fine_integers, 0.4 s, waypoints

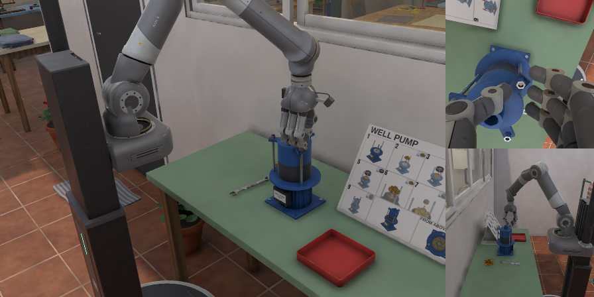R 485 -294 277, -1 0 -100, -96 -27 0, 20, tips 0 -23 176, 30 21 178, 0 21 178, -30 20 178. Camera -330 -1245 891, 44 78 -45, 85 -53 -8
48546,-29407,27657,25056,-18907,-67,2040,0,-2292,17601,3034,2071,17812,0,2078,17802,-3034,2028,17795

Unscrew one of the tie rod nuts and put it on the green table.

48587,-29402,27385,20459,-23775,13,2042,0,-2278,17606,3034,2139,17792,0,2089,17797,-3034,2026,17754
